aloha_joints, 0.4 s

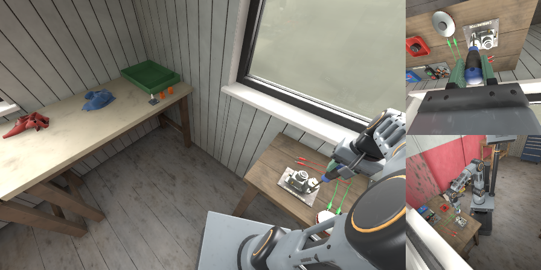R joints 35 -5 118 -1 67 -3, 331 -190 1042, -1 -1 -100, 52 86 -1, 31. Torso joints 451. Base. Head 12 49. Camera 16 183 1476, 64 14 -75, 21 -98 0
[0.606, -0.090, 2.067, -0.010, 1.166, -0.060, 0.33, 0.451, 0.000, 0.000, 0.000, 0.209, 0.855]

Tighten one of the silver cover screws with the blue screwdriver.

[0.605, -0.085, 2.074, 0.007, 1.153, 0.909, 0.23, 0.451, 0.000, 0.000, 0.000, 0.208, 0.855]
